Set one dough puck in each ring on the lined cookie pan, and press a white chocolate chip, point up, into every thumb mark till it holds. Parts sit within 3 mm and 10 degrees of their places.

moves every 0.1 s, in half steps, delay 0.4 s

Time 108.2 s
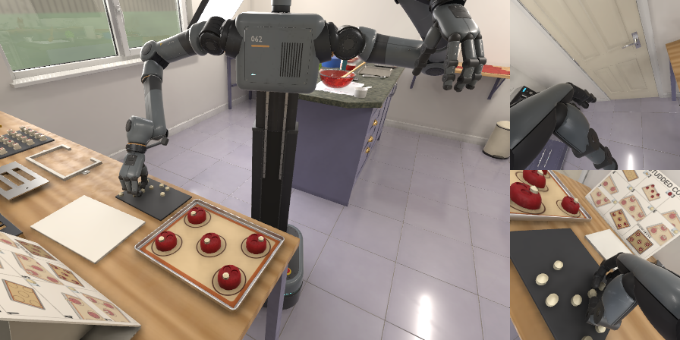C531 R404638438500600500486500401006t517530608i525560610m506544575r487540567e403544539 L598528399500600500490500599096t517513622i529394623m506393625r482393621e647532479

Rt501504497i500496496m500500497r500500497
Rt501506498
Ri500496498m500500497r500500497
Rt501506499i500494498m500500497r500500497
R500498500m500500497r500500497
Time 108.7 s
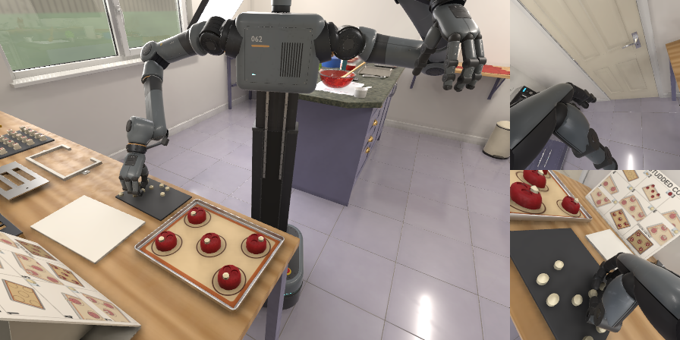C531 R404638438500600500486500401004t517530607i525556608m506544574r487540566e403545539 L598528399500600500490500599096t517513622i529394623m506393625r482393621e648532479

R500490500t501506498m500500497r500500497
R500478500
R507460496500498500500i499494497m500500497r500501497
R517448486500494500500
R539448466500492500500m500500497r500501498
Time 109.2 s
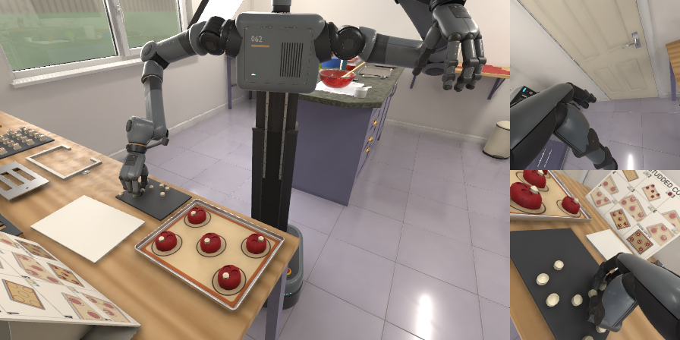C531 R404638438500600500486500401002t517531607i525555609m506544569r487541561e403545539 L598528399500600500490500599096t517513622i529394623m506393625r482393621e647532479

R560456447500490500500
R575472433500488500500
R580486430500486500500m500501499r500501499
R582494429500484500500
R580498430500482500500
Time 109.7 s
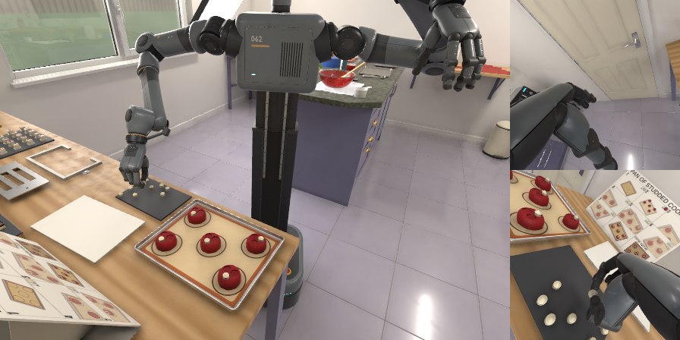C531 R410626433500600500490500400002t517531607i525555609m506544565r487542557e400537537 L598528400500600500490500599096t517513622i529394623m506393625r482393621e647532479

R581500431499478498500
R581498431499474498500
R582498429500470500500
R580498430500466500500
R580498430498462501500
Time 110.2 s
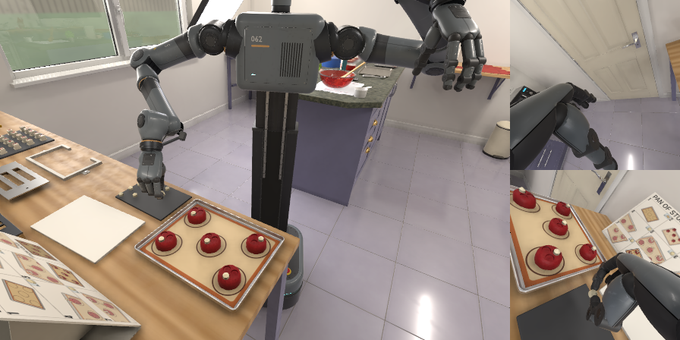C531 R431624414500600500505500400002t517531607i525555609m506545564r486543556e399548521 L598528399501600500490500599096t517513622i529394623m506393625r482393621e648532479

R580498430497462499500
R579498432499462498500
R574500438500464500500
R561504448498470501500
R544510462497476499500
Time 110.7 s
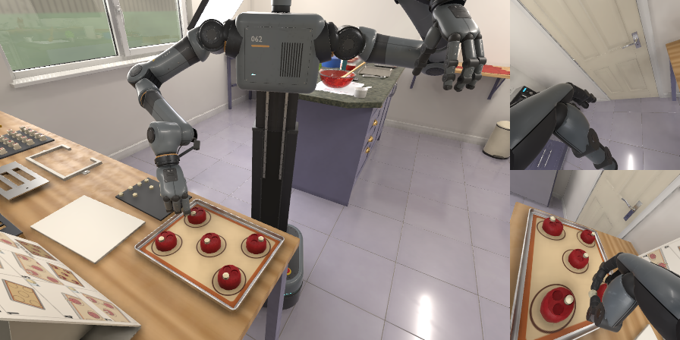C531 R453624395499600500535500406002t517531607i525555609m506545564r486543556e404557498 L598528399501600500490500599096t517513622i529394623m506393625r482393621e648532479

R523514480499486498500
R506514494
hold
hold
hold
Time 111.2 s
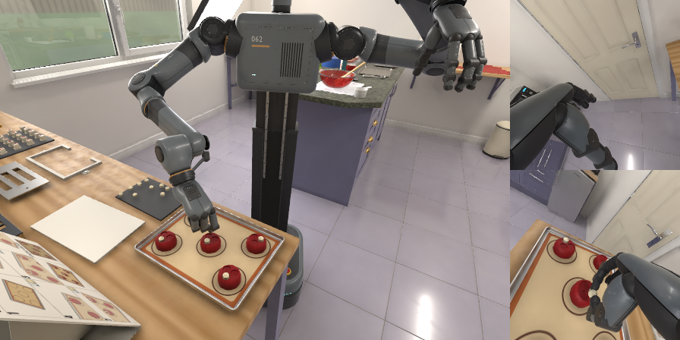C531 R469625381500600500560500420002t517531607i525555609m506545564r486543556e412559477 L598528399500600500490500599096t517513622i529394623m506393625r482393621e647532479

hold
R504512499
R506524498
R506524500
R504516499
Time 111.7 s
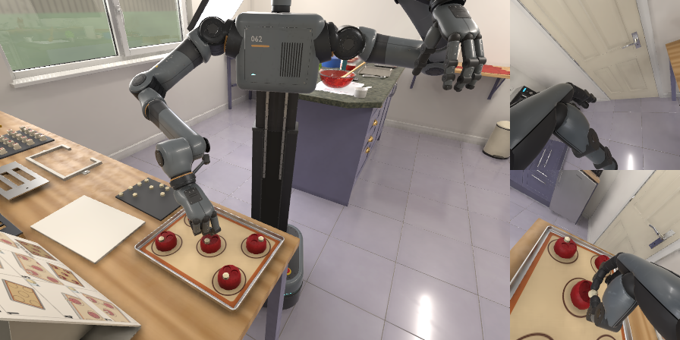C531 R470627381500600500560500420002t517531607i525555609m506545564r486543556e413560476 L598528399500600500490500599096t517513622i529394623m506393625r482393621e648532479

R501512502
R501508502
R501504502
hold
hold
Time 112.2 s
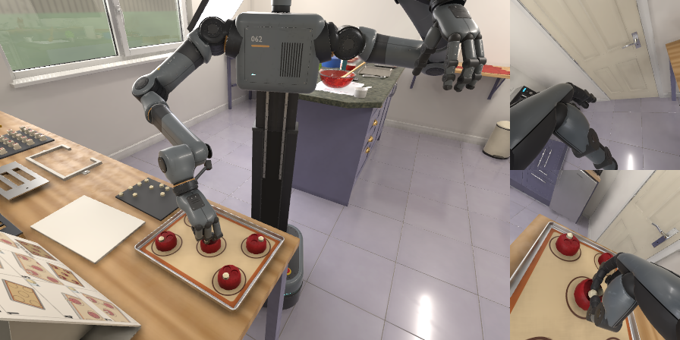C531 R471631380500600500560500420002t517531607i525555609m506545564r486543556e415562476 L598528399500600500490500599096t517513622i529394623m506393625r482393621e647532479

R500502500t501503499i500497498
Rt500501500i500499500
R500500500t500499500i500501500
R500496500t500498500i500502500
R498488501t500498500i500502500
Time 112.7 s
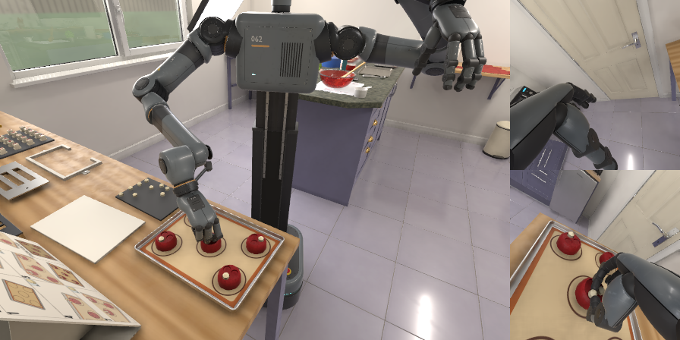C531 R471632380500600500560500420003t517531607i525555609m506545564r486543556e415563476 L598528399500600500490500599096t517513622i529394623m506393625r482393621e647532479

R497480503t500497500i500503500
R489480510t501496500i501508500m500499504r500499504
R482486516t501498500m500500506r500499505
R485496513t500501500m500500506r500499505
R490506508t500502500i500501500m500500506r500499505
